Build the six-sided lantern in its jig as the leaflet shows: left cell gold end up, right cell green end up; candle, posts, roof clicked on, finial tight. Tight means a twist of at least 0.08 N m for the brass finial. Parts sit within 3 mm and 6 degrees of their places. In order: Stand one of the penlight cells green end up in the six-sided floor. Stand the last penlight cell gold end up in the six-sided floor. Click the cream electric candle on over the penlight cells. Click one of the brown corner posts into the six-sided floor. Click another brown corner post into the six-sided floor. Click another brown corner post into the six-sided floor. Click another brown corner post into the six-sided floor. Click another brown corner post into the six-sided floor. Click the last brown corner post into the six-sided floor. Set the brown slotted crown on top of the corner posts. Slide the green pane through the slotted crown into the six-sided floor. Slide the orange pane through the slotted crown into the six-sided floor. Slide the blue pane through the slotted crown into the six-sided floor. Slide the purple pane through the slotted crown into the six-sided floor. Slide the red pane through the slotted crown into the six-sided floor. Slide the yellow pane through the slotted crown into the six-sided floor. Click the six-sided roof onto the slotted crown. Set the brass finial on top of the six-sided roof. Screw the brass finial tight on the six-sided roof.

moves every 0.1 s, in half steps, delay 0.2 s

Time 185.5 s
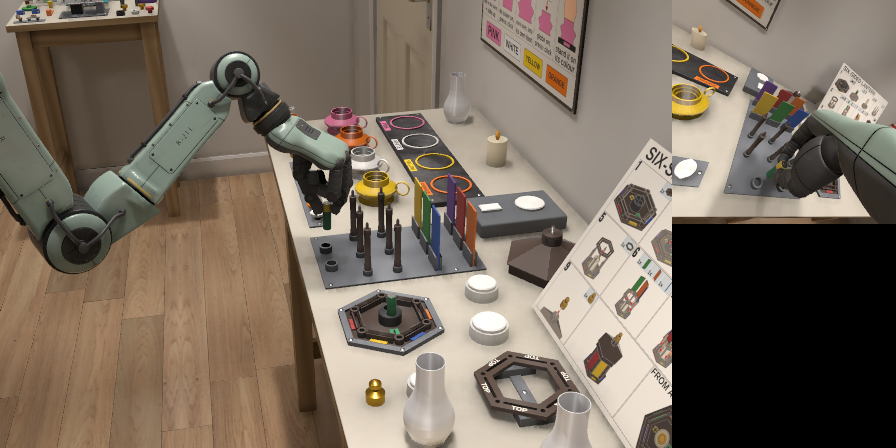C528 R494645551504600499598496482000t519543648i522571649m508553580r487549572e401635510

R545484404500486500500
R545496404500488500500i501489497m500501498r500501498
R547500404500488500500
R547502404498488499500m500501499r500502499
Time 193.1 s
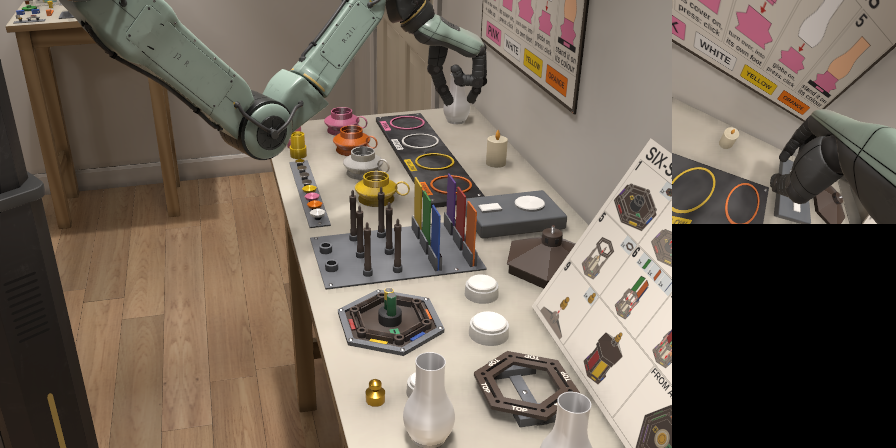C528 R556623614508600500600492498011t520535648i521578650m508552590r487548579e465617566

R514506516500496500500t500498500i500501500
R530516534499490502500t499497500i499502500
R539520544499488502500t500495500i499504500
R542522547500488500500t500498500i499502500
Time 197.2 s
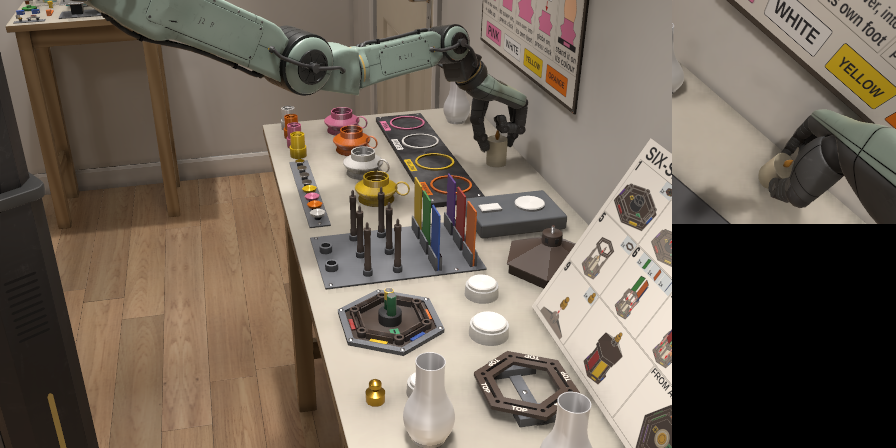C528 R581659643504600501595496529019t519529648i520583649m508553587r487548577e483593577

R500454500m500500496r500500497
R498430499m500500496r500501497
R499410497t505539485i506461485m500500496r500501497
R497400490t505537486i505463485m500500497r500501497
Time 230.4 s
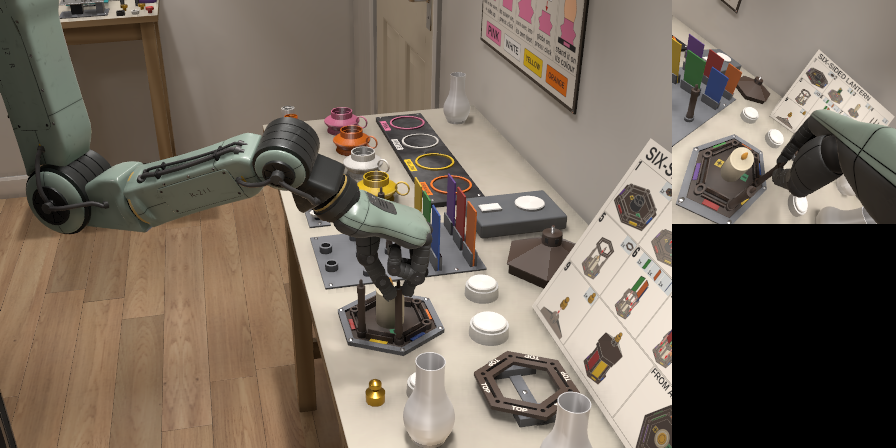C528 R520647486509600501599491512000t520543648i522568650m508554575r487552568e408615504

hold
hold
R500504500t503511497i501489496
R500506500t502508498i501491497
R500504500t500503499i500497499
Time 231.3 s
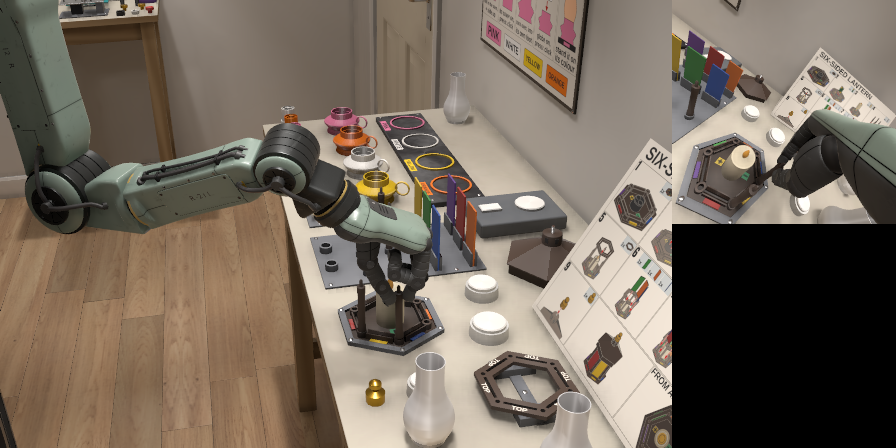C528 R520648486509600501599491512001t520542649i522569651m508554575r487552568e407615504

R499498502t500497500i500503500
R499486502t500495500i499505500
R499474502t500502500i499497500m500498514r500497512
Rt500506500i500494500
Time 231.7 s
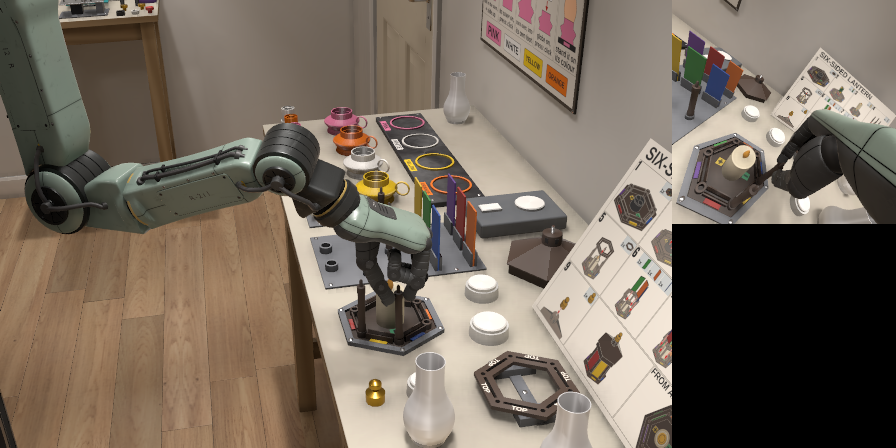C528 R520648486509600501599491512004t519540649i522571651m508554575r487552568e407615505

Rt500506500
Rt500505500i501493500
Rt500505500i501495500
Rt500505500
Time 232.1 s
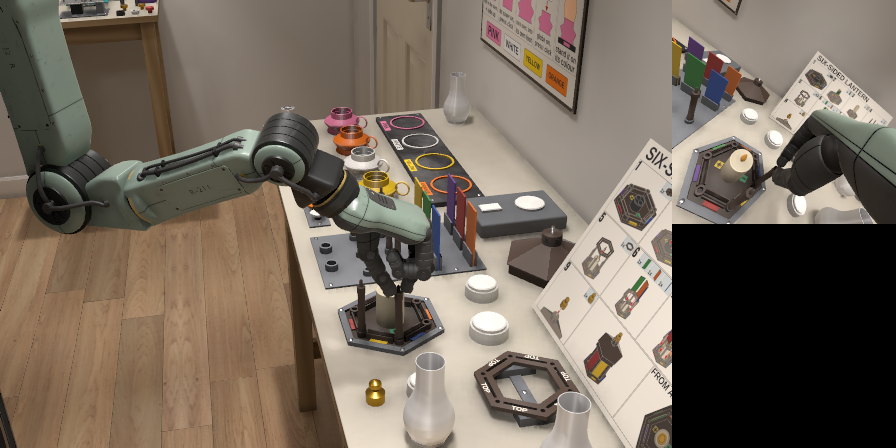C528 R520645486509600501599491512000t520544649i522567651m508552589r487548579e408615504

Rt500504499i500495498
R500508500t501507497i501491496m500500497r500500497
R500514500t502512495i502488495m500500496r500500496
R500518500t502514495i502492496
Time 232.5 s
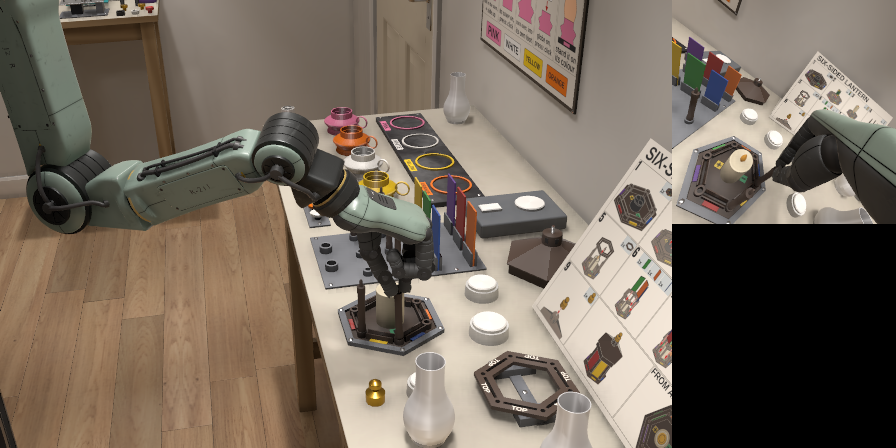C528 R520645486509600501599491512000t519544650i522563651m508552589r487549580e408615504

R499522502t502513496m500500496r500500497
R499526502i501494497m500500496r500500497
R497532501i501492496m500500496r500500497
Rt502512496i501491496m500500496r500501497
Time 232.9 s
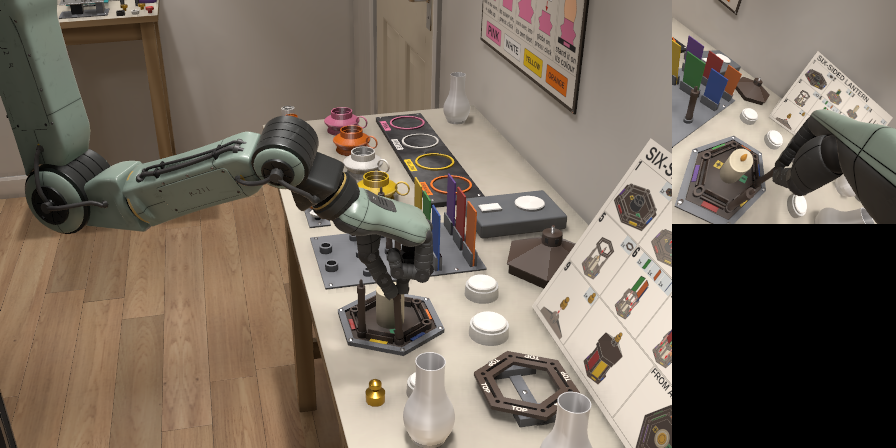C528 R520646486510600500599490512000t519544649i523561650m508552584r487549575e408615504

Rm500500496r500501497
hold
Rm500501497r500501497
hold
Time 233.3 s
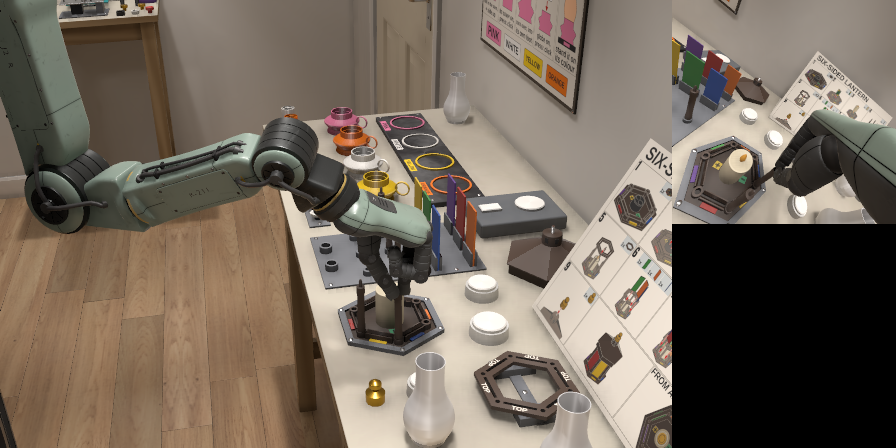C528 R521646486510599500599490512000t518544648i523561650m508552579r487550571e408615504

hold
R496516501t501506499i501496499
R496504501t500499500i500501500m500499501r500499501
R497502501
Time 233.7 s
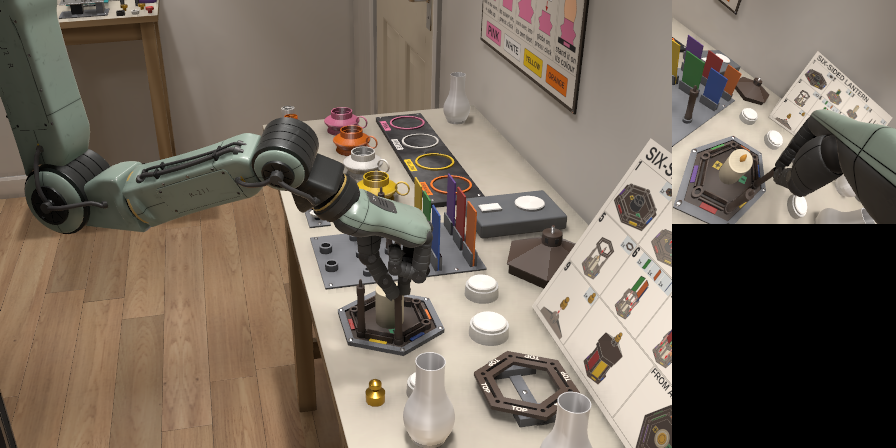C528 R521646486510599500599490512000t518544648i523561650m508553577r487550569e408615504

R497502501500500500500t500499500r500500501
Rt500499500i499501501
R496498501
R497482501t500495500i499505501m500500501r500500501
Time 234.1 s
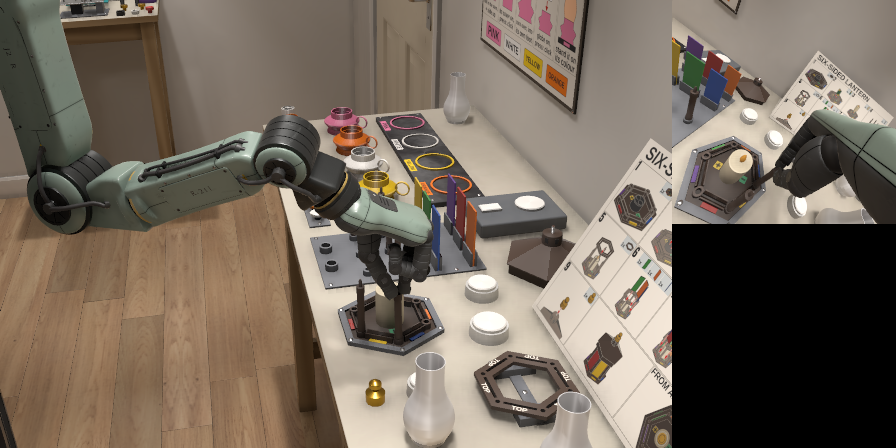C528 R521646486509600501599491512000t518542648i523562650m508552577r487550570e408615504

R499464504500498500500t501497500m500500504r500499503
R496464524500494500500t501495500i499508500m500500506r500499505
R491476548500488500500t501499500i499504499m500500507r500499506
R485488576499484502500t501496500i500505499m500500507r500499506
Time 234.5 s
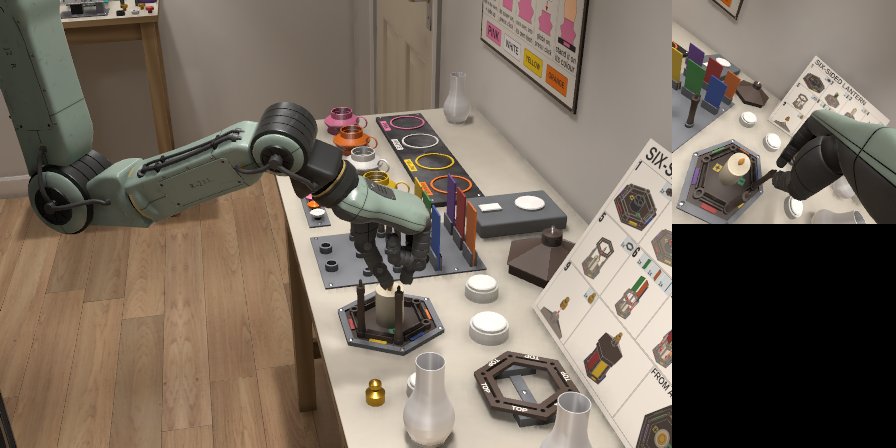C528 R520641487509600501599491513002t518539648i522567651m508552580r487549572e408615504

R481496599499482502500m500500503
R480500608502480501500t501494500i500505500m500500503r500500503
R480498608502480501500t500496500i499503500m500500502
R478498607502480501500i499503500
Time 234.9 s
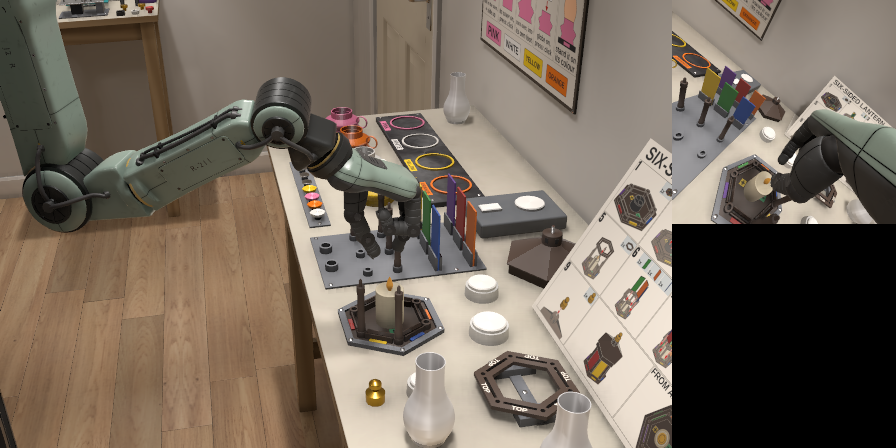C528 R516638506508600501596492525008t519535648i521572650m508552587r487548578e406616506

R478498609502480501500
R479500610502480501500t500501500
R479500610502478501500i500502500
R479500610502478501500t500502500
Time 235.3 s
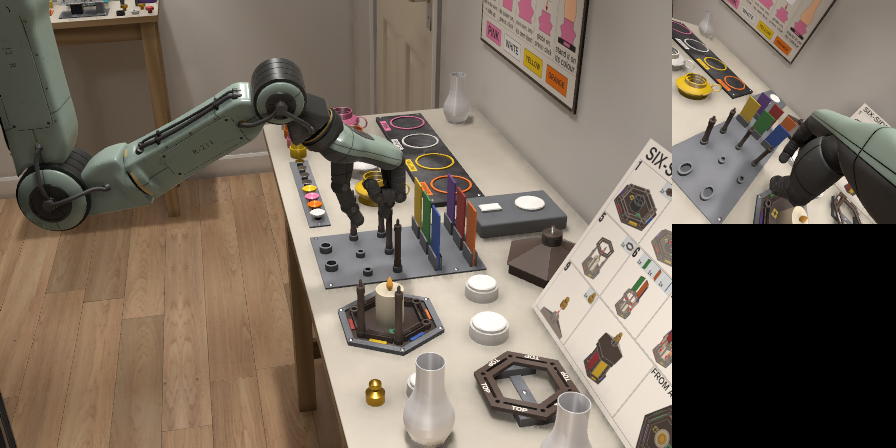C528 R512638530508600502591492540013t519532648i521576650m508552589r487549579e402616508

R481500606502480501500t500502500
R482500596502482501500
R485504582502484501500
R492522552502488501500
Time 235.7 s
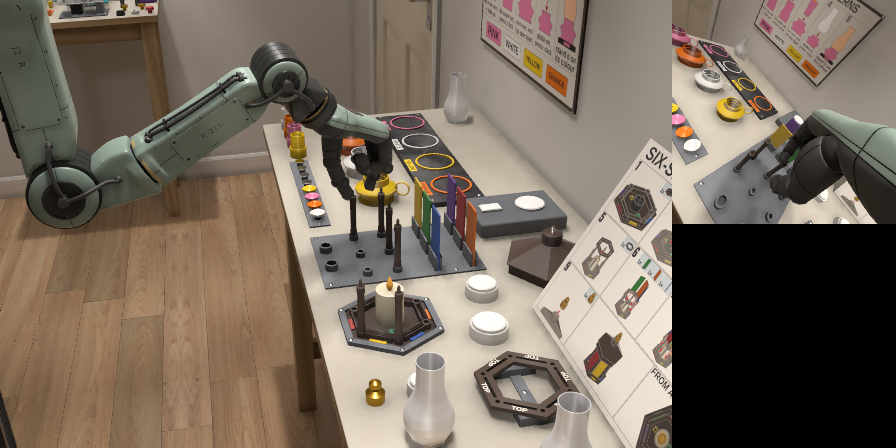C528 R507638553507600503584493553012t519534648i521577650m508552589r487549579e403616509

R498540523502492501500
R500548506
R500544500
R499528497
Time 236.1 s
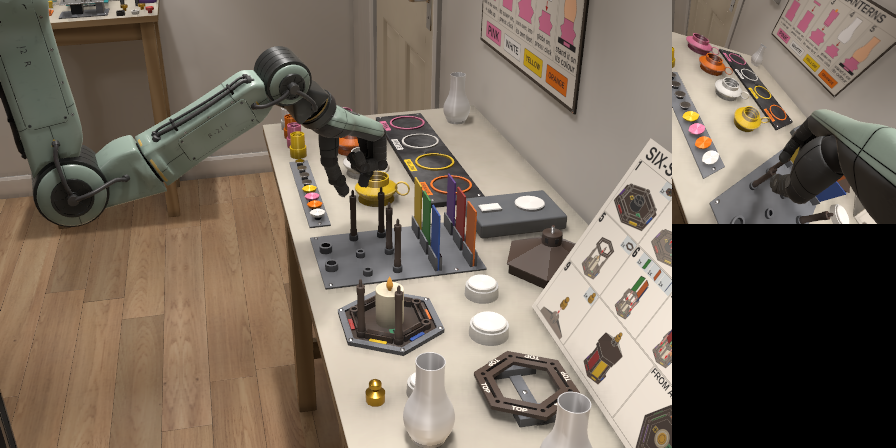C528 R505644563506600503580493560011t520534648i521577650m508552589r487549579e405616510

hold
hold
hold
hold
hold
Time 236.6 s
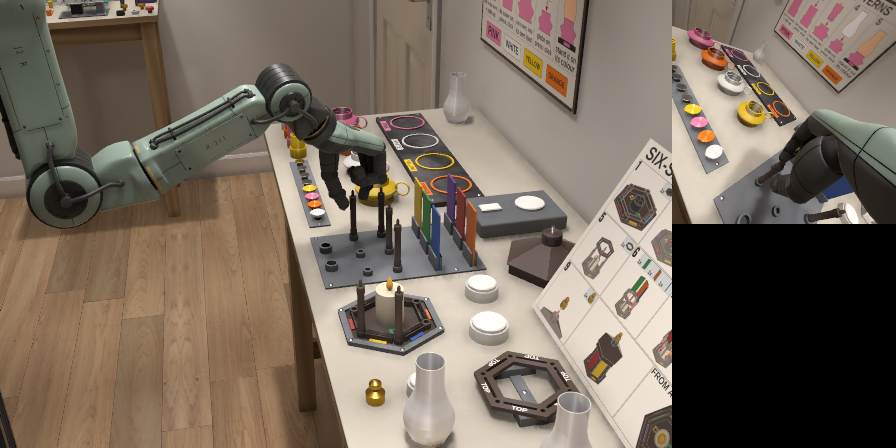C528 R505649563506600504580493560011t519534648i521577650m508552589r487549579e403616509

Rt500501500i500498500
Rt500504500i500495500
Ri500495500
Rt500504500i501494500
Rt500504500i501494500
Ri501494500
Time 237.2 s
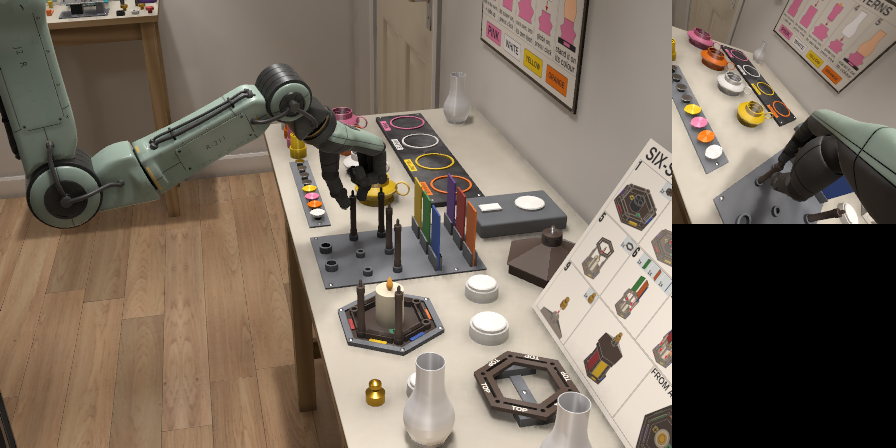C528 R505649563506600504580493560005t520538648i521573650m508552589r487549579e403616509

Rt500504500i501494500
Rt500501500i500498499
R498500499t500505499i500495498m500500499r500500499
Rt501507498i501493497m500500496r500500496
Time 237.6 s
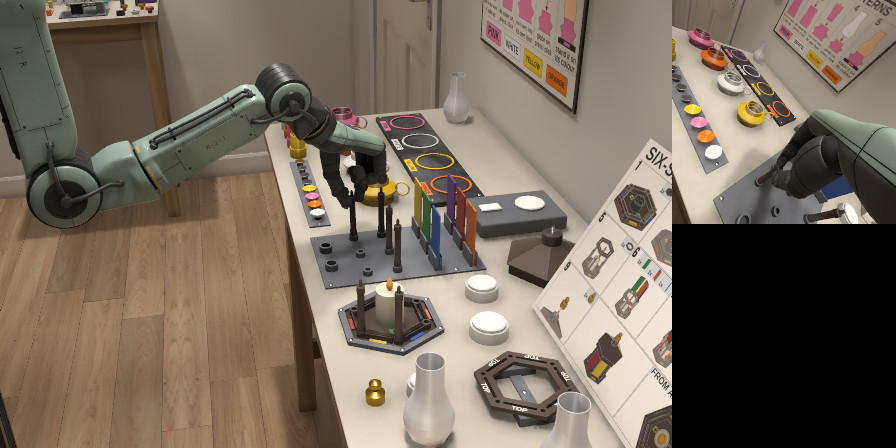C528 R505648563506600504580493560001t520540649i522568651m508552589r487549579e403616509

R500496500
R500480500t501508498i502492498m500500496r500500496
R501458498500502500500i501492498m500500496r500500497
R505438487500512500500m500500496r500500497
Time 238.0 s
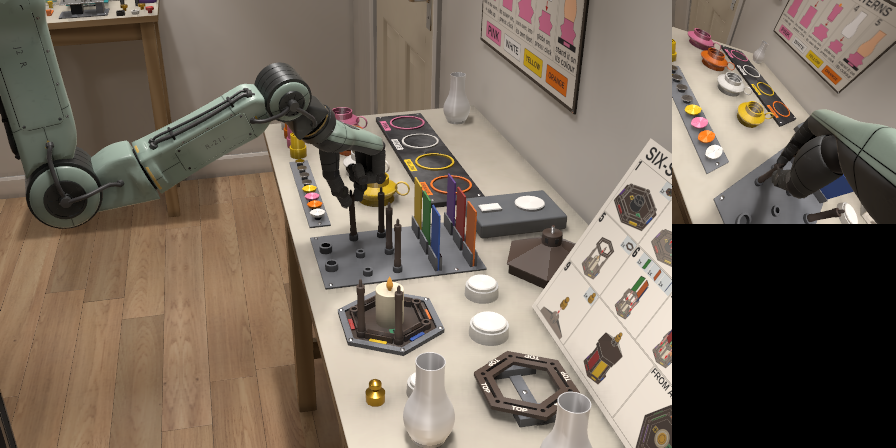C528 R505648563506600504580493560000t520541649i522567650m508552586r487549576e403616509

R510430472500522500500t501508497i501491497m500500496r500501497
R519446443499526502500t501509497m500500496r500501497
R526470418499526502500t501510497i502490496m500500496r500501497
R530488406500524500500r500501497
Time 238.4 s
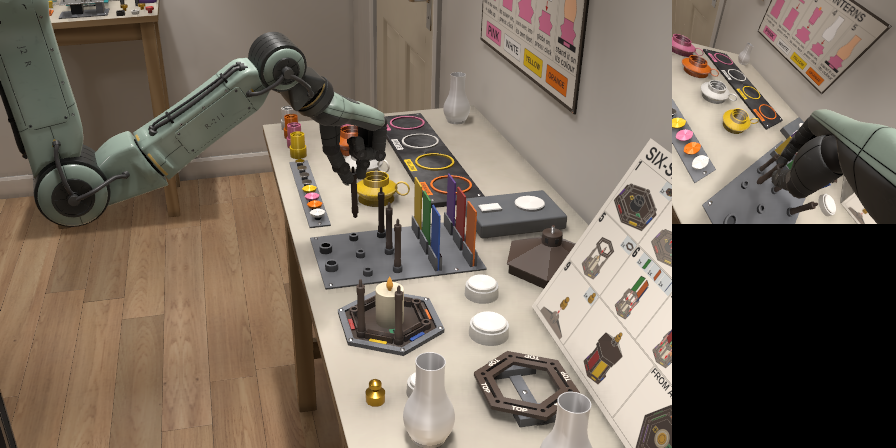C528 R507635558507600504586492551000t520541648i522567650m508552581r487549572e405616510

R531498403500524500500m500501498
R531502403500524500500m500501498r500501498
R530508406498524499500
R525530420498526499500
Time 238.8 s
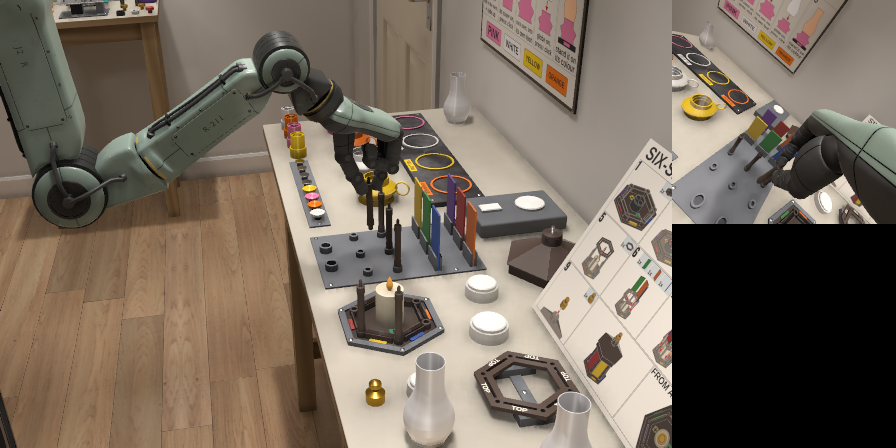C528 R513632537507600503594493533000t520541648i522566650m508553577r487550569e406615509

R520550439497526501500
R510556465498520499500
R505548487498512499500
R499530497
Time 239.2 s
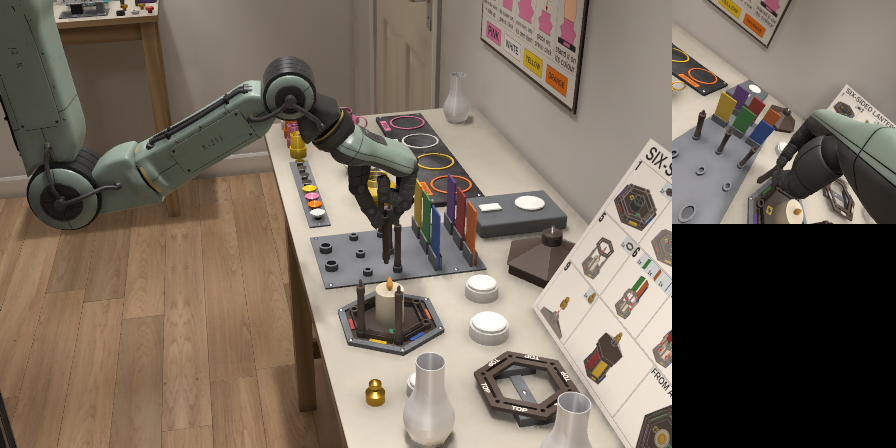C528 R518639522507600502599493515000t520541648i522566650m508553576r487551568e406616508

hold
hold
hold
hold
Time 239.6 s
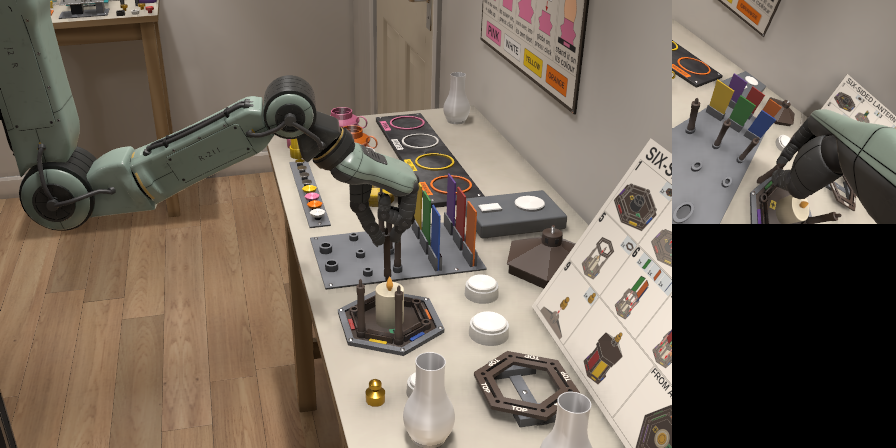C528 R518645521507600501599493512000t520541648i522566650m508553576r487551568e403616508

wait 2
R495500485498500499500
R487500470
R486502467498500499500
R487504472
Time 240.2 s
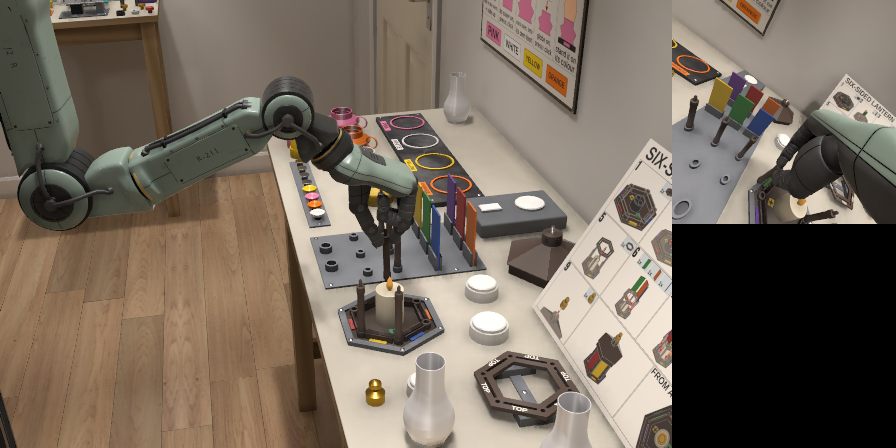C528 R517645519507600500599493512000t520541648i522566650m508553576r487551568e402616508

R493504485
R498506495
R500508500
R500508500
